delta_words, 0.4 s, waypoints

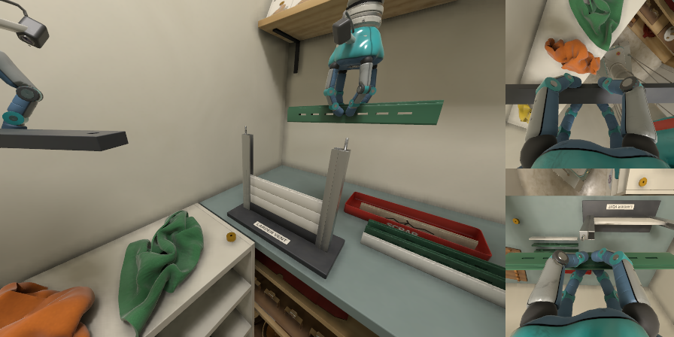R 185 12 352, 2 100 -3, -5 3 100, 11, tips 0 -12 122, 12 0 122, 0 13 122, -13 0 122. L -274 27 163, 1 100 1, 79 -1 61, 37, tips 0 25 122, 25 0 122, 0 -25 122, -24 0 122. Base. Head -12 21. Camera 365, 0 36 93, 100 0 0

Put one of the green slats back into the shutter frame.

R left 89 down 6 away 63 tipaway 0 close 11t500517489i474500482m500474482r525500483 L up 1 close 15t499480490i477507489m492524488r530507483
